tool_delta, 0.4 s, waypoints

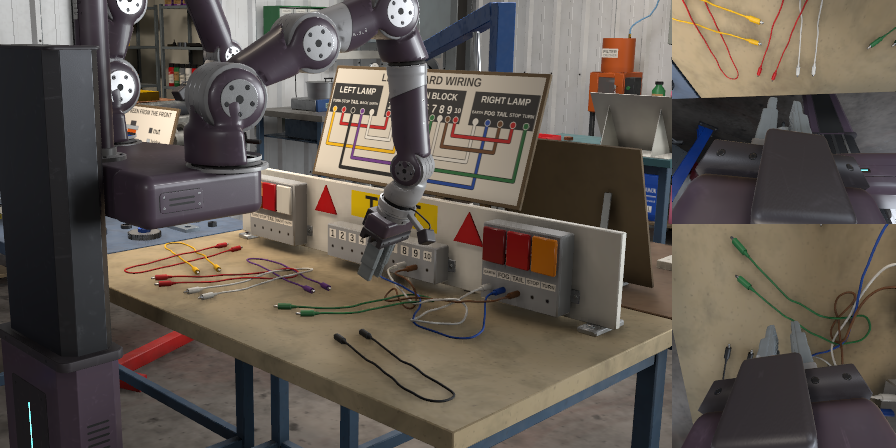R 67 436 1589, -31 92 25, 61 -1 79, 21. L -267 264 1818, -16 98 -9, 48 0 -88, 21. Base. Camera 530, 0 21 98, 100 0 0

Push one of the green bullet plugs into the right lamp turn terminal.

R573449547530501432500 L500499500500500500500 B500500500
